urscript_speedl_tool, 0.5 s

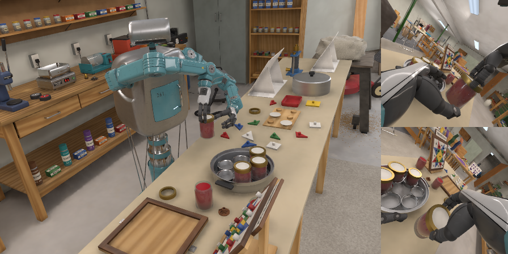R 25 591 1305, 0 100 0, -32 0 -95, 65, tips 16 6 124, 23 87 125, 6 86 126. L 85 647 1358, -84 16 -52, -53 0 85, 78, tips 15 0 124, 24 -93 126, 7 -93 126. Base. Camera 818, -4 44 90, 100 8 0

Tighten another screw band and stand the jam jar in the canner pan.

speedl(in_tool([0.127, 0.034, -0.004, 0.01, 0.01, -1.64]), a=5) # right
rq_move(120) # right
set_thumb([-0.003, 0.000, 0.000]) # right
set_index([0.000, 0.000, 0.000]) # right
set_middle([0.000, 0.000, 0.000]) # right
speedl(in_tool([-0.077, 0.011, -0.168, -0.10, -1.56, 0.07]), a=5) # left
rq_move(48) # left
set_thumb([0.000, 0.000, 0.000]) # left
set_index([0.000, 0.000, 0.000]) # left
set_middle([0.000, 0.000, 0.000]) # left
set_base([0.000, 0.000, 0.000])
